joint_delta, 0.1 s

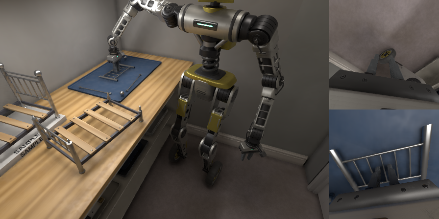R joints 52 105 -108 84 -67 39 41, 143 -635 828, 0 0 -100, 97 26 0, 20. L joints -33 18 -2 64 -153 32 -147, 49 350 512, 0 0 -100, 71 -71 0, 30. Torso joints 470. Base. Camera 906 397 1430, -62 -48 -62, -62 79 0

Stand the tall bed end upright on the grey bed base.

R498485487489510485495500 B500500500
